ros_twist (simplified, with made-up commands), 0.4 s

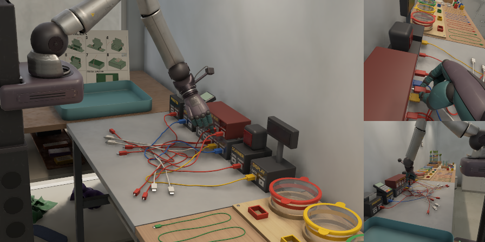R 594 -111 96, 42 -5 -91, -22 -98 -4, 0, tips 11 37 123, 16 58 126, 7 45 63, -10 43 56, -22 42 51. Base. Camera -265 -1655 799, 41 84 -36, 91 -42 4

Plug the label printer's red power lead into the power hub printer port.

twist: {linear: {x: 0.005, y: 0.004, z: 0.003}, angular: {x: 0.02, y: 0.10, z: -0.15}}
gripper: {position: 0.000}
thumb: {thumb_x: 0.004, thumb_y: -0.002, thumb_z: 0.003}
index: {index_x: 0.000, index_y: 0.000, index_z: 0.000}
middle: {middle_x: 0.000, middle_y: 0.000, middle_z: 0.000}
ring: {ring_x: 0.000, ring_y: 0.000, ring_z: 0.000}
little: {little_x: 0.000, little_y: 0.000, little_z: 0.000}
cmd_vel: {linear: {x: 0.000, y: 0.000}, angular: {z: 0.000}}
